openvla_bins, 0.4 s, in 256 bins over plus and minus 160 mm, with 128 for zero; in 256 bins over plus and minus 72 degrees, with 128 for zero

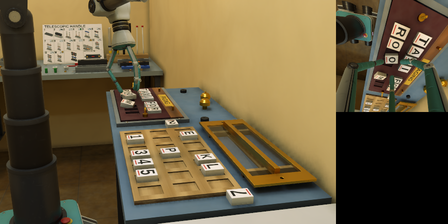R -132 -84 1320, 16 99 2, 99 -16 -1, 56, tips 0 -35 200, 30 18 199, -30 17 199. Base. Camera 360, 0 -96 -29

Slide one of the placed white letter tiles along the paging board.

128 140 131 128 128 128 82 128 128 128 128 128 128 128 128 128 128 128 128
